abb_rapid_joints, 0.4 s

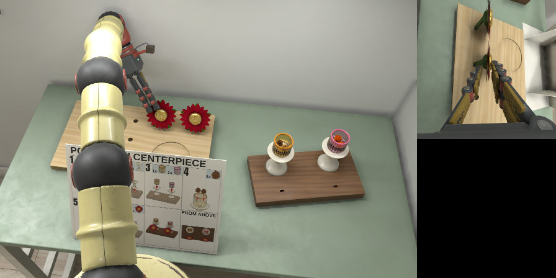R joints -13 69 6 41 -20 96 -81, 721 68 109, -43 -46 -78, -87 -2 49, 22. Torso joints 255. Base. Camera -149 -169 1135, 59 3 -81, 8 -100 2
MoveAbsJ [-13.5,69.3,6.4,40.9,-20.3,96.3,-81.0], vmax, fine, tool0;
g_MoveTo 21.6;
Set_torso [254.6];
Set_base [0.0,0.0,0.0];

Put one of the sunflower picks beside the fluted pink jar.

MoveAbsJ [-13.5,69.2,6.4,41.0,-20.3,96.3,-80.9], vmax, fine, tool0;
g_MoveTo 0.0;
Set_base [0.1,0.0,0.0];
